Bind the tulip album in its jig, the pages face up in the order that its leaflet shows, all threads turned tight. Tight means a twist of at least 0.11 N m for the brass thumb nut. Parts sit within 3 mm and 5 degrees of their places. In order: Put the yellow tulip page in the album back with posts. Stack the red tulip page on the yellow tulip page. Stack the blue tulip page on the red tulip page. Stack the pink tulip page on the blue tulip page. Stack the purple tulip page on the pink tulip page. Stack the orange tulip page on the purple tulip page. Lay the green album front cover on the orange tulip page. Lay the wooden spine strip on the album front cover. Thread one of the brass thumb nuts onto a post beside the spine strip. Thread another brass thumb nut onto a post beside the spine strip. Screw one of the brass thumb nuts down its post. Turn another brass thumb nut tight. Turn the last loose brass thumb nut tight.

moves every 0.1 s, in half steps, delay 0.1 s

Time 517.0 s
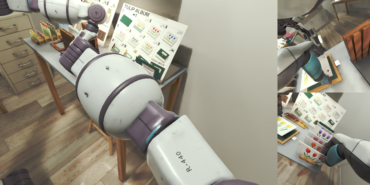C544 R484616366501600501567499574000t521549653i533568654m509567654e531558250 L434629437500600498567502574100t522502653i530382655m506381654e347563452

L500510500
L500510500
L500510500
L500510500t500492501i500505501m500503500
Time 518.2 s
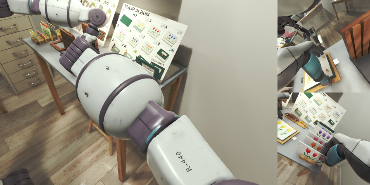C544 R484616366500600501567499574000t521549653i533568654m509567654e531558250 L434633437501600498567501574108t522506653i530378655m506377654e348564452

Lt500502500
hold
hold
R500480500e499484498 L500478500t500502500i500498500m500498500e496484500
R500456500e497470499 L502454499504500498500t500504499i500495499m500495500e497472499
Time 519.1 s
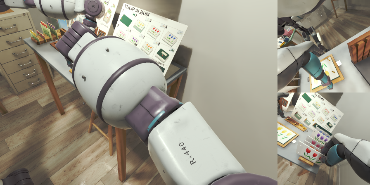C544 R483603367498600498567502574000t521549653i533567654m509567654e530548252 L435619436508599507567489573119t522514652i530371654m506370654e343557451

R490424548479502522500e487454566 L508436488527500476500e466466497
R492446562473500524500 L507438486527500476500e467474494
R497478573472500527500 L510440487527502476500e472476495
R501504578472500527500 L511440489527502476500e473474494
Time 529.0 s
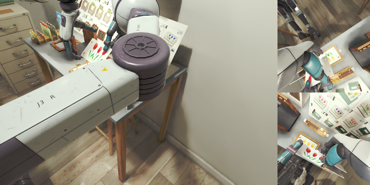C544 R472598419448565445544576548000t521549652i534568654m509567654e506552323 L445598428544579543554439558119t522514652i530372654m506370654e336549450

L510522509e504500500
L510518509
L507510506
hold
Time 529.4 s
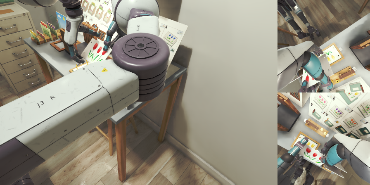C544 R472598419448565445544576548000t521549652i534568654m509567654e506552323 L448602430544579543554439558119t522514652i530372654m506370654e337549450

hold
Lt500492501i500504500m500504500
Lt500488501i500507500m500507500
Lt500487501i500509500m500510500
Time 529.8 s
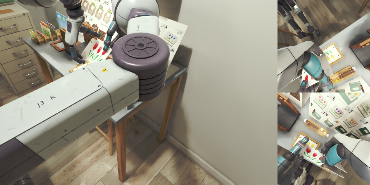C544 R472598419448565445544576548000t521549652i534568654m509567654e506552323 L448602430544579543554439558115t522509653i530375655m506372654e337549450

Lt500494500i500508499m500511500
Li500496500m500501500
Lt500494501i500500501m500499500
Lt500488501i500504501m500500501
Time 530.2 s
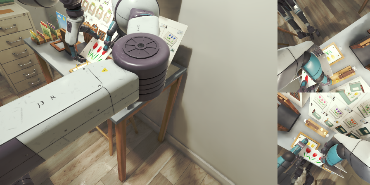C544 R472598419448565445544576548000t521549652i534567654m509567654e506552323 L448602430544579543554439558104t522502653i530378655m506379654e337549450

Lt500487501i500509501m500504500
Lt500488501
Lt500488501i500509501m500506500
Lm500505500
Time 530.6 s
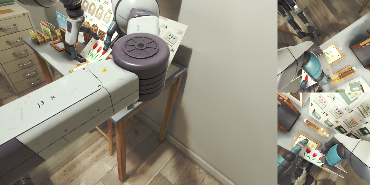C544 R472598419448565445544576548000t521549652i534567654m509567654e506552323 L448602430544579543554439558100t522499653i530379655m506379654e337549450

Lt500487501
Li499507501
Rt500506498i499497499m500496498
Rt501500500i500499500m500499500
Rt500499500i500501500m500501500
Ri500501500
Rt500500499i500501500m500501500
Rt500499500i500502500m500502500
Rt500495500i500505500m500506500
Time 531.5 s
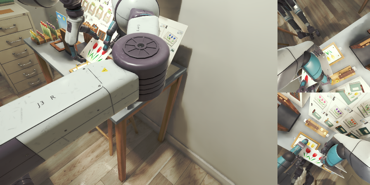C544 R472598419448565445544576548003t521546652i534569655m509569654e506552323 L448602430544579543554439558099t522500653i530380655m506380654e337549450

Rt500494500i500506500m500506500
Rt500496500
hold
L492506497
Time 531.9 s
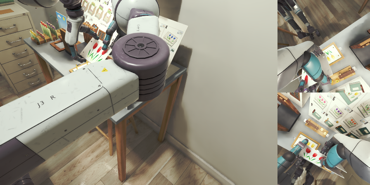C544 R472598419448565445544576548013t521541653i534575655m509575654e506552323 L448602430544579543554439558099t522500653i530380655m506380654e337549450

L476518491
R510498493 L464528492497500503500
R524496481 L462532497491500508500
R542494471504500498500e525490463 L471532504487500514500
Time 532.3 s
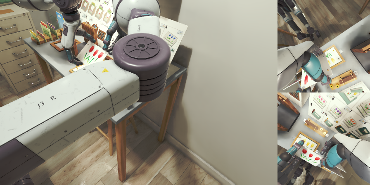C544 R474597417448565445544576548014t521541653i534575655m509575654e507552321 L441608429541581541555442560099t522500653i530380655m506380654e332552450

R556496467507500495500 L485528511483500520500
R560496468512500488500 L494522518479500522500
R557500476520500481500 L496522521477500523500
R554500483525500476500 L494524522478500525500
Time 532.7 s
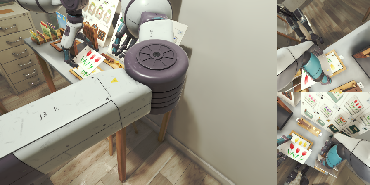C544 R487597411454574452550567555014t521541653i534575655m509575654e514550309 L438614431528592527563461567099t522500653i530380655m506380654e335555451

R552502484526502474500 L494522522480500524500e534502503
R551502482526502474500e531486430 L496522521480500524500
R551502482527500476500e528488434 L495522519480500524500
R552502484527500476500e527492430 L495524519479500522500
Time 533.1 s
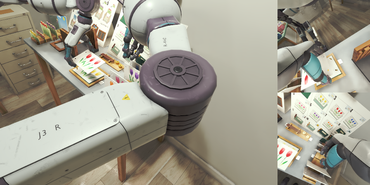C544 R499598409470590468561544565014t521541653i534575655m509575654e521547295 L436618435511599511568484571099t522500653i530380655m506380654e343556451

R552508484527500476500 L493526520481500521500
R552504484526500474500 L496526515487500516500
R551506482526500474500 L497530508493500509500
R549508483527500476500 L499524503497500503500
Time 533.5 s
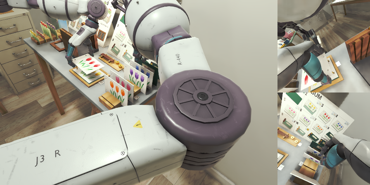C544 R511600406488598487567518572014t521541653i534575655m509575654e526548281 L434625438499600500569501572099t522500653i530380655m506380654e349560452

R549512483527500476500 L500512500
R538522486520500481500e513514449 Li501508501
R520534491511500491500
R508530499
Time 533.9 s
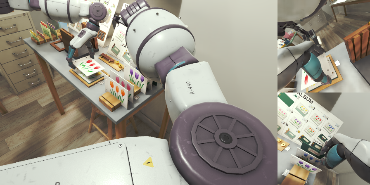C544 R519604404501600502568498573014t521541653i534575655m509575654e529551271 L434626438499600500569501572099t522500653i530380654m506380654e349560452

hold
hold
hold
R499500498
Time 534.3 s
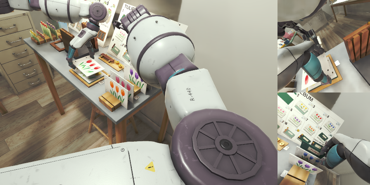C544 R520606404501600502568498573014t521541653i534575655m509575654e529552270 L434626438499600500569501572099t522500653i531380654m506380654e349560452

hold
hold
hold
R500502500
hold
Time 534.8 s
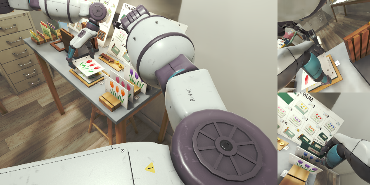C544 R520606404501600502568498573014t521541653i534575655m509575654e529553270 L434626438499600500569501572099t522500653i531380654m506380654e349560452

hold
hold
R501514502 L498504501499500498500
R500528504498498501500 L498506501500498496500
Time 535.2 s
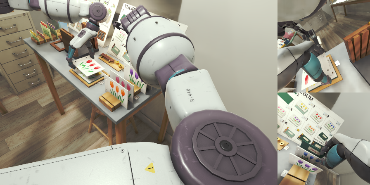C544 R520607404501600502568498573014t521541653i534575655m509575654e529553271 L434626438499600500569501572099t522500653i531380654m506380654e349560452

R500534504 L498508501501498493500
R499530503498500501500 L499508498499498494500
R499528498e501508502 L499506498499496494500
R500524500e501506502 L497506499499496494500
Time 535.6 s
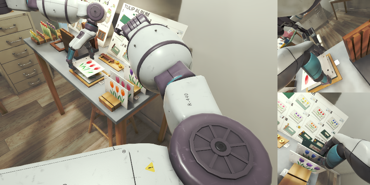C544 R519614405500600500568500573013t521541653i534575655m509574654e529556272 L434628438504600500568497574099t522500653i531380654m506380654e346561452

R500514500t500499501e501504497
R500510500m501503501 Lt502487501i499508502
Rm501504502
Rt500502500i500498500m500502502
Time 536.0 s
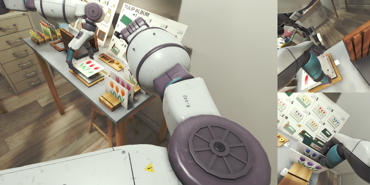C544 R519616404501600501568499573014t521540654i534575655m509573653e529557271 L434628438505600500567497574100t523500653i530380655m506380654e344562452

Rt500506500i500495500m500498501
Rt500506500m500496501
Rt500506500i499494500m500496500
Rt500506500i499494500m500495500 Lt499487501m500503500
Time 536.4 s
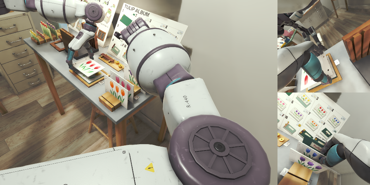C544 R519616405500600500568499573003t521546654i534570655m509569655e529557272 L434629438505600500567497574100t523500653i530380655m506380654e344562452

Rt500506500i500494500m500495500
Rt500504498i500499499m500498499
R500500500t501510496i499497498m499497497
Rt502516494i498495497m499494496
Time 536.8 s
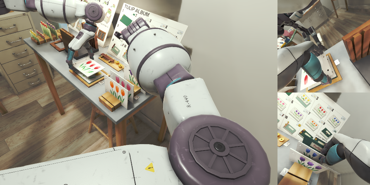C544 R519616404500600500568500573000t521548653i534568655m509568654e529557272 L434629438505600500567497574100t522500653i530380655m506380654e344562452

Ri498494497
Ri499493497m500493497
hold
hold
hold
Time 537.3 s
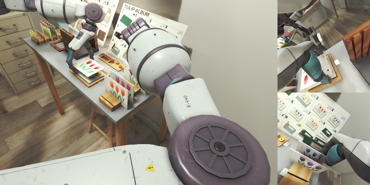C544 R519616405500600500568500573000t522549653i534568654m509568654e529557272 L434629438505600500567497574100t522500653i530380655m506380654e344562452

hold
hold
R500498500
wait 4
L501502502500502500500
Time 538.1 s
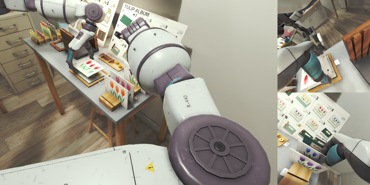C544 R519616405500600500568500573000t522549653i534568654m510568654e529557272 L434629438505600500567497574100t522500653i530380655m506380654e344562452

L501504502
L500508500
L500510500
L500512500
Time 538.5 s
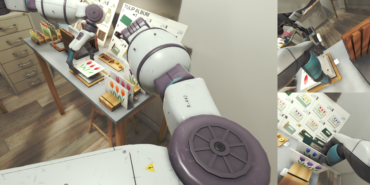C544 R519616405500600500568500573000t522549653i534568654m510568654e529557272 L434630438505600500568497574100t522500653i530380655m506380654e345563452

L500512500
L500510500
L500510500t500490501i500508501
Lt500496500i500503500m500501500
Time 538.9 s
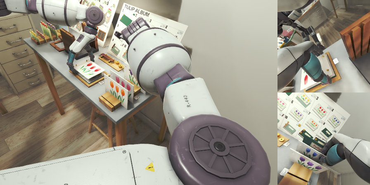C544 R519616405500600500568500573000t522549653i534568654m510568654e529557272 L434633438505600500568497574100t522500653i530380655m506380654e345564452

L500502500t501500500i500499500m500499500
Lt500501500
Li500499500m500499500
Li500499500m500499500
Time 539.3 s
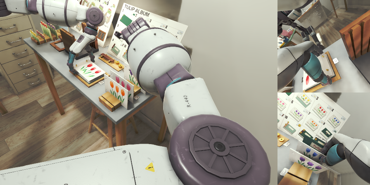C544 R519616405500600500568500573000t522549653i534568654m510568654e529557272 L434633438505600500568497574103t522502653i530378655m506379654e345564452

Lt500501500i500498500m500497500
Lt500507500i500496500m500494500
Lt500508500i500495500m500495500
Lt500505500i500497500m500498500
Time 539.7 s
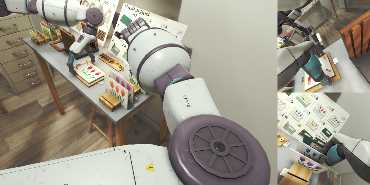C544 R519616405500600500568500573000t522549653i534568654m510568654e529557272 L434633438505600500568497574115t522508653i530373654m506373654e345564452

Lm500501500
Li500502500
Li500502500
Lm500501500
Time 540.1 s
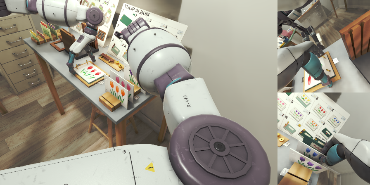C544 R519616405500600500568500573000t522549653i534568654m510568654e529557272 L434633438505600500568497574115t522509653i530374654m506374654e345564452

hold
R500498500 Lt500501500m500500501
R500482500 L500482500t500504499i500496499m500496500e500488500
R500462500 L499462498502500499500t500504499m500495500e496480500
R498446501 L502442495508500494500t500503499e488472498
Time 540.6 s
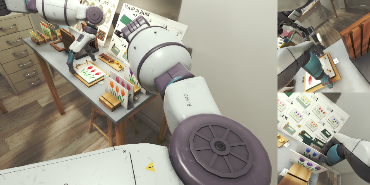C544 R520613405500600500568500573000t522549653i534568654m510568654e529555272 L434629438505600500568496574119t522512652i530372654m506371655e345562452

R495436504499500503500 L505432491514500487500e481466497
R491424515491500510500 L508430488521500482500i500499500
R487416525485500515500 L507434486524500479500
R476422530478500520500 L507438486525500478500
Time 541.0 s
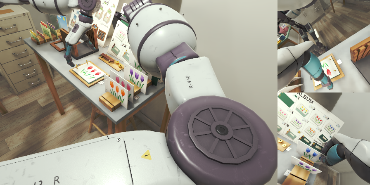C544 R518597407494600495568508573000t522549653i534568654m510567654e527547277 L436614436518597515566477572119t522514652i530370653m506370655e339555451

R462440527473500523500 L510436487525502478500
R448470520472500525500e472472571 L510436487525502478500e475468493
R439500511472500525500 L509438485525500478500
R437516505473500524500 L509440485525500478500
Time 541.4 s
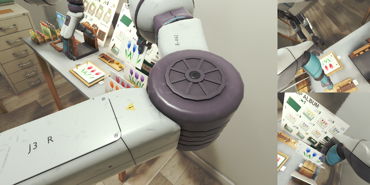C544 R506589410476594474564535569000t522549653i534568654m510567654e521542292 L439600434533588534561453564119t522514652i530370653m506370655e334549450

R436518508474500526500 L510442487524500479500
R436520508472500527500 L507456491519500483500
R436522508472500527500 L506470493512500488500
R434522509472500525500e470518563 L503484497507500495500
